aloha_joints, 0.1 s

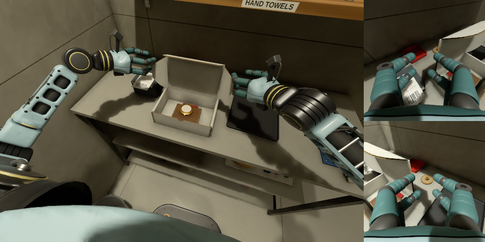R joints 45 46 -48 126 30 -52 127, 553 -60 195, 79 50 -35, 54 -84 1, 34, tips 19 -25 131, 19 25 131, -19 25 131, -19 -14 128. L joints 10 58 2 112 88 -47 66, 567 277 195, 74 -57 -35, -61 -79 -1, 34, tips 19 25 131, 19 -25 131, -19 -25 131, -19 14 128. Torso joints 595. Base. Head 16 54. Camera 122 21 505, 56 16 -81, 27 -96 0
[0.182, 1.020, 0.033, 1.952, 1.536, -0.819, 1.150, 0.30, 0.019, 0.025, 0.131, 0.019, -0.025, 0.131, -0.019, -0.025, 0.131, -0.019, 0.014, 0.128, 0.784, 0.797, -0.830, 2.191, 0.528, -0.915, 2.215, 0.30, 0.019, -0.025, 0.131, 0.019, 0.025, 0.131, -0.019, 0.025, 0.131, -0.019, -0.014, 0.128, 0.595, 0.000, 0.000, 0.000, 0.277, 0.942]

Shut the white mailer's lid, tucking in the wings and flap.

[0.375, 0.979, -0.098, 1.848, 1.685, -0.997, 0.981, 0.30, 0.019, 0.025, 0.131, 0.019, -0.026, 0.131, -0.019, -0.025, 0.131, -0.019, 0.034, 0.132, 0.908, 0.785, -0.900, 2.085, 0.842, -0.821, 1.971, 0.30, 0.019, -0.025, 0.131, 0.019, 0.025, 0.131, -0.019, 0.025, 0.131, -0.019, -0.034, 0.132, 0.594, 0.000, 0.000, 0.000, 0.277, 0.942]
